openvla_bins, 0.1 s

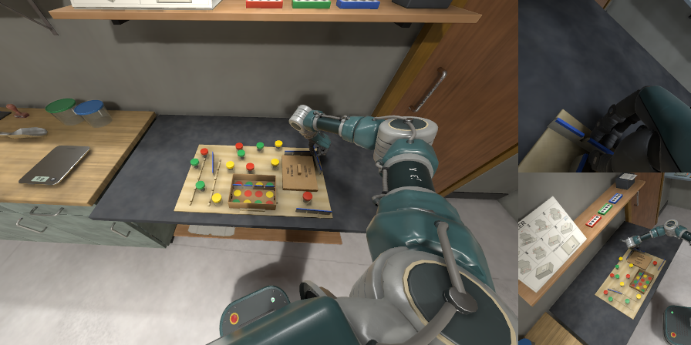R 259 -92 792, 0 61 79, 100 -3 2, 8, tips 16 35 125, 24 57 126, 6 58 126, -10 40 66, -21 39 60. Base. Head -21 52. Camera 607, 0 -61 -79

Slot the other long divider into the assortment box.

128 129 128 128 128 128 2 128 129 128 128 127 128 128 127 128 128 128 128 128 128 128 128 128 128 128 128
